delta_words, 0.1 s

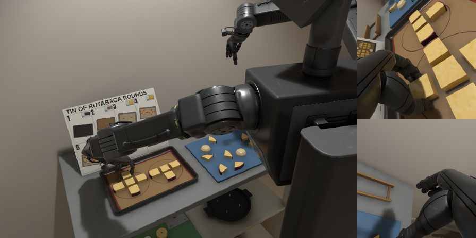R 198 352 1043, 0 100 0, -14 0 99, 81, tips 13 -10 103, 18 89 104, 3 90 105, -11 90 102, -24 88 86. L -266 760 834, 0 100 0, -82 0 -57, 31, tips 12 -18 104, 20 -60 105, 5 -62 105, -8 -36 47, -18 -35 43. Base. Camera 781, -3 51 86, 100 6 0

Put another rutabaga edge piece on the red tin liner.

R right 0 L right 0 close 15t500492499i500504500m500504499r500501500l501501501 B500500500
